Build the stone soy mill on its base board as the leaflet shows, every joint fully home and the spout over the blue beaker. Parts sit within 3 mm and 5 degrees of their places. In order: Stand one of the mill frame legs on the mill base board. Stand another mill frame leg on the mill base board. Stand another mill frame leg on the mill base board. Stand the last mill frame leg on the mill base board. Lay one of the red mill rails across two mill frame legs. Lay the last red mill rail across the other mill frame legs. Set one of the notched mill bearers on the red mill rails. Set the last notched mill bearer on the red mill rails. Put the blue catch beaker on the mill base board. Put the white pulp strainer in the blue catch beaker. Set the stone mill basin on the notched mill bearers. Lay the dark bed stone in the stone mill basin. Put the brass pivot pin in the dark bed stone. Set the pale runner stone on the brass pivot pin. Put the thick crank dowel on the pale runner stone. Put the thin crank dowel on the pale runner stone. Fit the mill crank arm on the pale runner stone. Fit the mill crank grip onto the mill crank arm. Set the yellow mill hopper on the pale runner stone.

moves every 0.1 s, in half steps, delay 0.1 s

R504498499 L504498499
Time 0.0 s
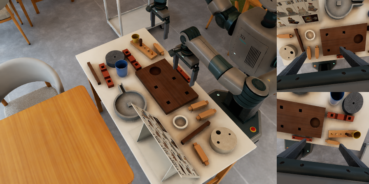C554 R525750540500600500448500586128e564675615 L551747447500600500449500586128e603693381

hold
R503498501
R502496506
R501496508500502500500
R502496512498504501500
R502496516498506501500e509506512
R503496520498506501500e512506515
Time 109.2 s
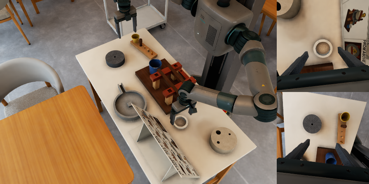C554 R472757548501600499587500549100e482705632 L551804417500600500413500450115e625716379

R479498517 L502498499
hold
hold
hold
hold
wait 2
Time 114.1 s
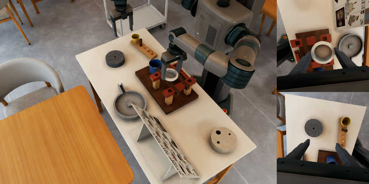C554 R469757550500600500587500549100e483705632 L535761468492600494414490450087e587682402

L450514660499500509500e367474622
L450526660498500507500e370486629
L451538658498500507500e376500635
L452558649498500507500e383516635
L458574636498502507500
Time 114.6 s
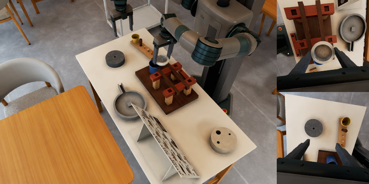C554 R469757550500600500587500549100e483705632 L523768502488599491414485450087e561678428

L468590607
L479598574500502506500
L488590541
L495576519
L500548506501500502500
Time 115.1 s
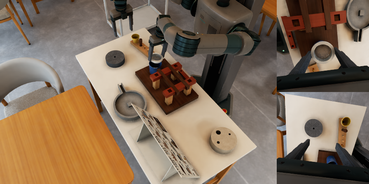C554 R469757550500600500587500549100e483705632 L519784515485599491414483451087e547687443

hold
L502508499
hold
hold
hold
hold
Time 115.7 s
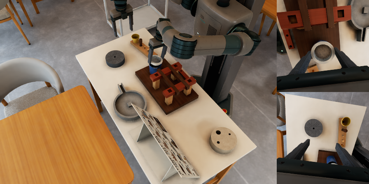C554 R469757550500600500587500549100e483705632 L519787515485598491414483451087e546689444

hold
L503498497
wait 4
L502500499
L502504499
L502508499
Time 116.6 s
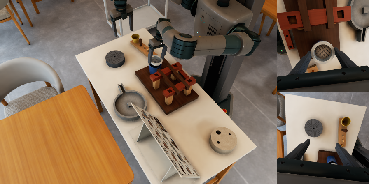C554 R469757550500600500587500549100e483705632 L519787515485598491414483451087e546690443

L502512499
L502510499
L504508500
L505506502
L507506502502500499500
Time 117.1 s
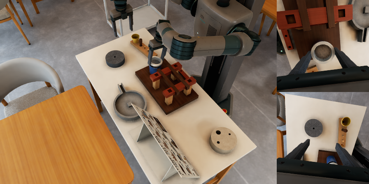C554 R469757550500600500587500549100e483705632 L519790515485598491414483451087e545691444

L505506502503500497500
L504504500504500494500
L504504500505500492500
L504506499508500488500e501516487
L502508499509500486500
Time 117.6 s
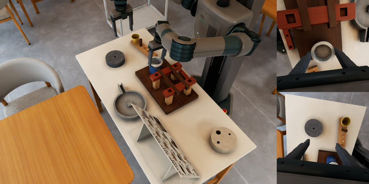C554 R469757550500600500587500549100e483705632 L520791515490599495414489451087e545693442

L501508497511500483500
L499508498509500484500
L501508497508500486500
L501508497
L502506499
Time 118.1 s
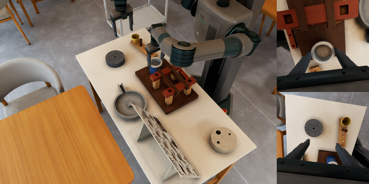C554 R469757550500600500587500549100e483705632 L519793515500600500413500450087e545698439

L502504499
hold
hold
L504500499500500500510
L504498499500500500518
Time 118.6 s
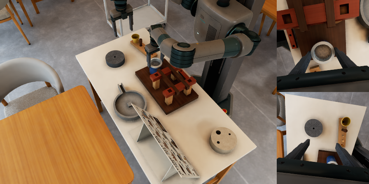C554 R469757550500600500587500549100e483705632 L519794515500600500413500450087e545698439

hold
L502494499
L502474499
L501448497
L492414484
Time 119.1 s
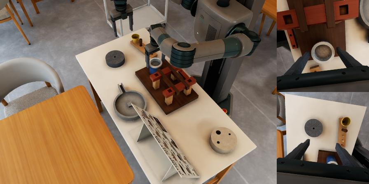C554 R469757550500600500587500549100e483705632 L519789514500600500413500450105e546697438

L479394463500500500490
L455394427
L436414394500502500482
L418442371
L411468356500502500485e535516440
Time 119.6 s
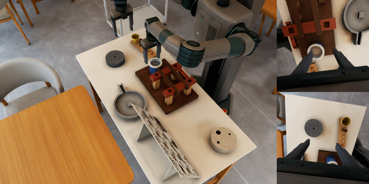C554 R469757550500600500587500549100e483705632 L510773500500600500413500451077e554690429

L407492352e527528447
L406508350500502500496e520534456
L407526352e510546464
L409542353
L412562360
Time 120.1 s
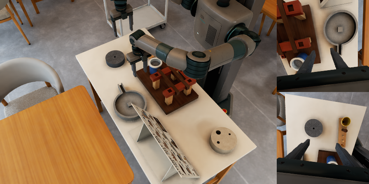C554 R469757550500600500587500549100e483705633 L491774472501600501412501452058e558697419

L418580369497502503500
L435596392
L451604418
L470596449
L485580472
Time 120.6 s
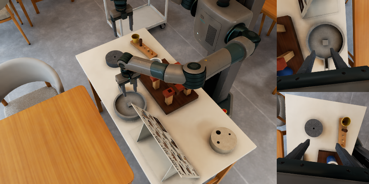C554 R469757550500600500587500549100e483705633 L478792451500600501412501453058e556711418

L494552490498500501500
hold
hold
hold
hold
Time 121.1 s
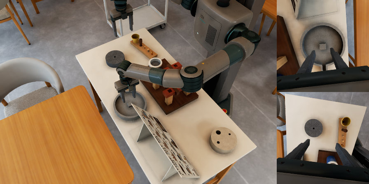C554 R469757550500600500587500549100e483705633 L477799450500600500412500453058e555715418

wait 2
L503518501501502502500
L501536502
L501554502
L500558500500502500500
L503554501
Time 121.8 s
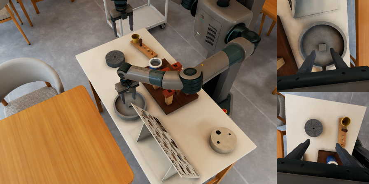C554 R469757550500600500587500549100e483705633 L476807450500600500411500454058e554720418

L503542501
L503526501
hold
hold
hold
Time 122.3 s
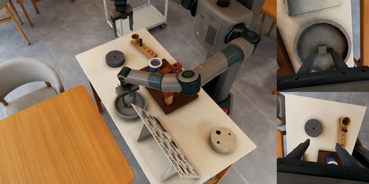C554 R469757550500600500587500549100e483705633 L476812450500600500411500454058e553723419

L504498499500500500460
L504498499500500500460
L504498499500500500460
L502498499501500502490
L502498499501500502490
L502498499500500500490
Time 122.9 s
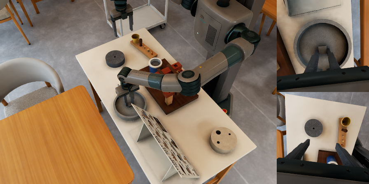C554 R469757550500600500587500549100e483705633 L477812450500600500411500454031e554723419

hold
hold
hold
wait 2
L502484499
L502468499
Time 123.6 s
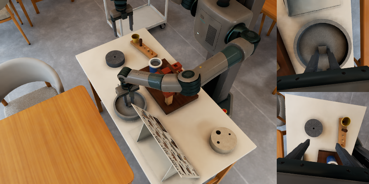C554 R469757550500600500587500549100e483705633 L477812450500600500411500455031e553723419

L502442499
L503412501
L505386502e508436499
L510372505499500503500e512428498
L517354506e516424496
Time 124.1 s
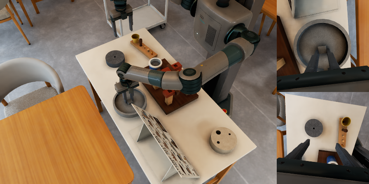C554 R469757550500600500587500549100e483704633 L477799451501600500411501454030e555715418

L524354508e518426495
L537358514501498502500e526424490
L550370517e530426489
L563380525e537430484
L575390529500498500500e540434482
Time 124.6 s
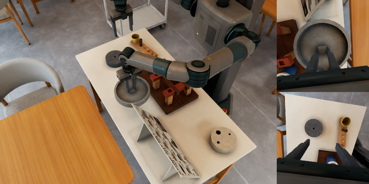C554 R469757550500600500587500549100e483705633 L484774453500600500412500453030e561700415

L586402534e543440479
L595410536e547442478
L600422539e549446477
L608432540e550450479
L613442542500498500500e550456479
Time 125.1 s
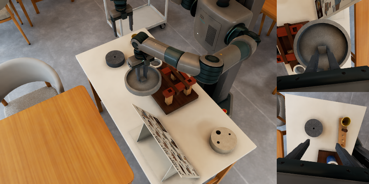C554 R469757550500600500587500549100e483704633 L501759460500600500412500452030e571689410

L615450544e550462479
L618460545e547466482
L618472545e543470484
L619484547e539476485
L616500545501498497500e534482487
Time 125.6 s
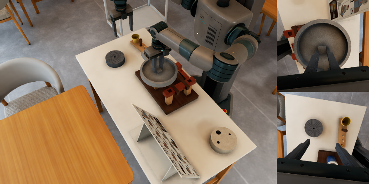C554 R469757550500600500587500549100e483705633 L524754469499600500413499451030e581682406

L608522542e523494487
L597542536e511506489
L572558526e497520493
L548564518e487530494
L525560510e483532496
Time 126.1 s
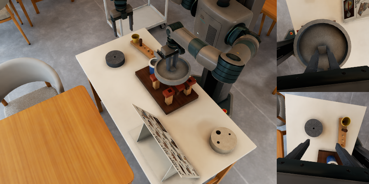C554 R469757550500600500587500549100e483705633 L541764476500600500413500451030e583683403

L513546506e484530498
L507524502500500500500e490520497
L505506502e494508500
L504494500e498500501
Le501496502
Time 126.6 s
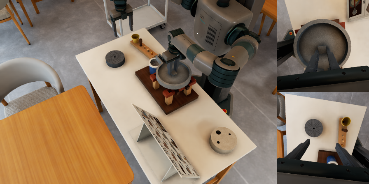C554 R469757550500600500587500549100e483704633 L542772476500600500413500451030e581687403

hold
hold
L502488499
L501492502
L501496502500498500500
L501500502
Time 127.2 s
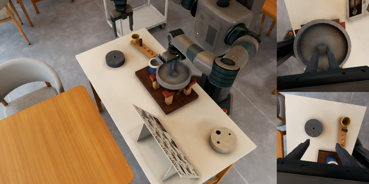C554 R469757550500600500587500549100e483705633 L542772476500600500413500450030e581688403

L503500501
L503500501
L504500500
L504500500
L504502500
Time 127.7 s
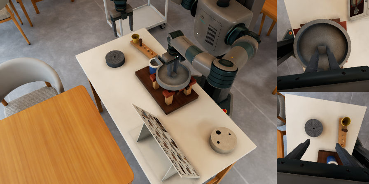C554 R469757550500600500587500549100e483705633 L541775476500600500413500450030e580689403

L502502499
L502502499
L502500499e497506499
L504500500e496504501
Le496504501
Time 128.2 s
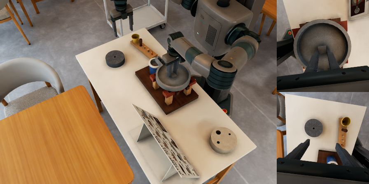C554 R469757550500600500587500549100e483705633 L541776476500600501413500450030e579690402

Le496504501
Le496504501
Le497500503
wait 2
R480506514495500498500 L504506499500500500510
R455518528489500494512 L504500499500500500518
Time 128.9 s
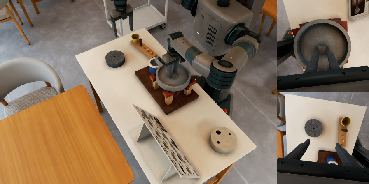C554 R469757550500600500587500549100e483705633 L541776477500600501413500450031e579690403

R424540548478500487500 L502498499
R406558557469500482513 L500490500
R398582563462500478500 L500474500
R398600558457500476500 L498450501e511470506
R411620547455500477500 L485420510503500501500e511456513
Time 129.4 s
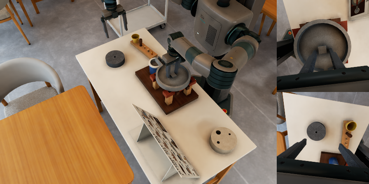C554 R451770560513597480587499550125e488717645 L541774476500600500413500450048e580689403

R427634532455502477500 L462402523506500504510e502452523
R449638517458502480500 L425410546509500507500e474466538
R470632505466502483500 L393430567514500509521e447484551
R487610494474502488500 L369462582519500510500e423508557
R498584490482500492500 L357486591522500513525e415528558
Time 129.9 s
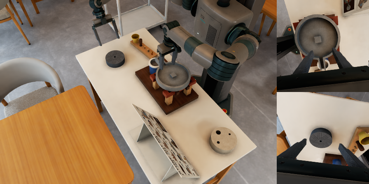C554 R441793565526586456587499550125e489731648 L529759484497600506413500450076e575682410

R503550490 L353508593523500515500e413546557
R504524494 L353522593525502516520e413560557
L354534595526502518500e416570556
L356544594526500518506e419578557
L360556592527500520500e423586557
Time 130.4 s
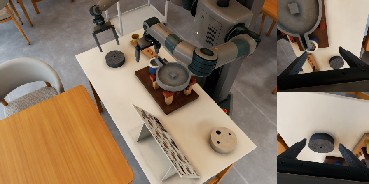C554 R441802563528583451587500550125e489734648 L500762502489597522413501451128e558693422

L364566591526500518500e428596558
L371580588526500518500e431604561
L377590586526500518500e437614560
L388604582526498518500e446616559
L402614574524498517500e454620558
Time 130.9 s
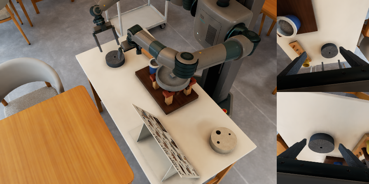C554 R441802564528583451587500550125e489734648 L473776520479590538413501451128e545712434

Re498498494 L423616562520498514500
L442612550515500511500
L464594535510500509500
L481578524507500506500
L492550512
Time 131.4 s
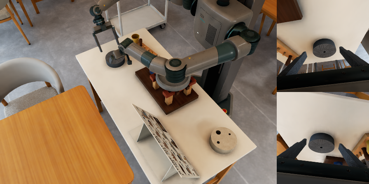C554 R441802563528583451587500550125e489733648 L459797531474583548413501451128e540730442

L498526507
hold
hold
hold
hold
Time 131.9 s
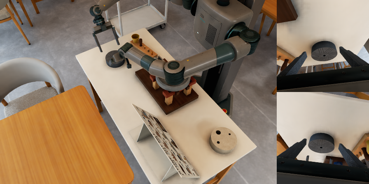C554 R441802563528583451587500550125e489733648 L458802533472583549413500451128e539733443

hold
hold
R504496499
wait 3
R508514486 L495516510500498500500
R514532475500498500500 L490534523500496500500
R517548466500496500500 L484548532
R517550466 L484548532501494502500
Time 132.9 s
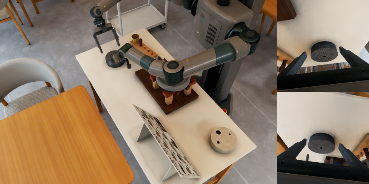C554 R442806561529583452586500550125e488735646 L457806535472583549414501450128e538735446

R516538470498496501500 L487538528
R518524474 L490524523
R517512476 L489512521
R517504478 L491506521498500501500
R516500479 L490502519
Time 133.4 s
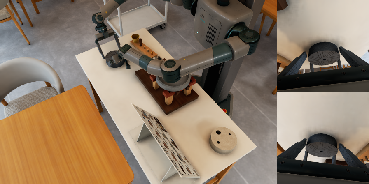C554 R445812555529582451585500552126e487737644 L454812540471582548415500448128e537739452

R516500479 L493498520
R514498482500500500490 L493496516501500502488
R513498482499500498488
hold
hold
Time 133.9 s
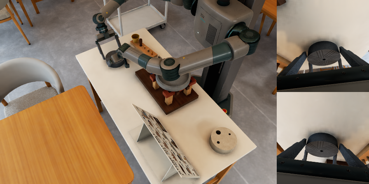C554 R445812555528583452586500551128e487737644 L453812541472584547414500449128e536739455

R513500482497498497500
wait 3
R513488484 L494486517
R513476484 L496472517
R515454483 L495452515
R516430481 L497428514
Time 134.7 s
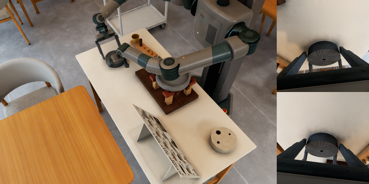C554 R445812555528584453586500551128e487736644 L453812541472584546414500448128e536737455

R521404477 L501402508
R527390470495500498500e495466498 L507386502
R532382460e494460496 L512380493
R537382451 L518378485506500504500
R544386442 L524382474
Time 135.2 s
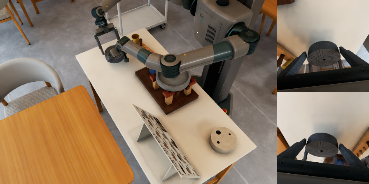C554 R446794553527584454586500551128e487729645 L455795539473584546414500449128e537726449

R550392434 L531386464
R557398425 L539394455507500506500
R562406416492500497500 L543402449
R568414410 L549410443507502506500
R571422406494500496500 L553416437e544462425
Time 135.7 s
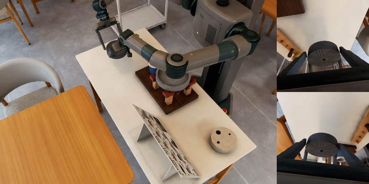C554 R454776542527584453586500550128e485723642 L462777528473584546414500449128e543715435

R573430401494500496500 L556424434e550464423
R576436398 L557432431
R578444395494500496500 L560440428508502503500
R579450395 L560446428
R578456395e474482439 L560452428
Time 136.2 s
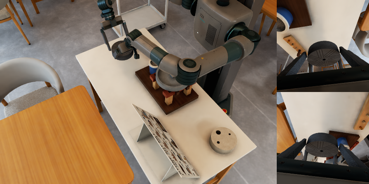C554 R466765525527584453587500549128e481719633 L474765511473584547413500450128e555708419

R575462400492500497500e476482438 L558460433
R565470413e480482441 L548468445
R554478430e483492451 L537474462
R539482451 L521480483
hold
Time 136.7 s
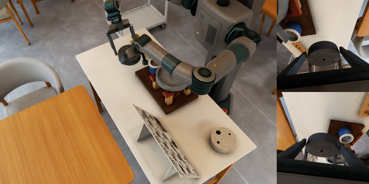C554 R476760511527584453587499549128e478715624 L484761497474584547413500451128e566707407

R517488478
hold
hold
B498502500
B493509500
